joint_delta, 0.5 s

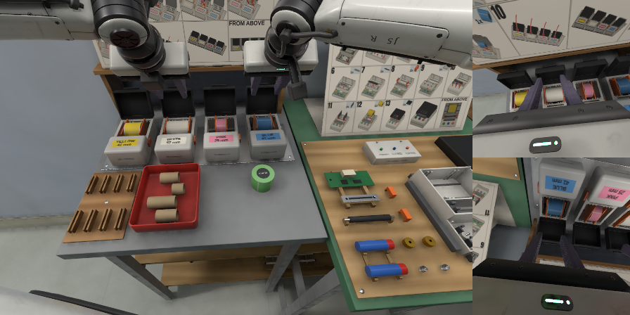R joints 104 7 -100 75 -106 64 -121, 640 48 132, 58 17 -80, -27 96 0, 48. L joints 116 50 -113 110 69 -74 80, 576 271 132, 57 17 -80, 28 -96 0, 47. Torso joints 283. Base. Head 12 49. Camera 147 17 427, 65 14 -75, 21 -98 0

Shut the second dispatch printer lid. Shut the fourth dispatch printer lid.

R461465468428380394544500 L446485483454339563548500 B500500500
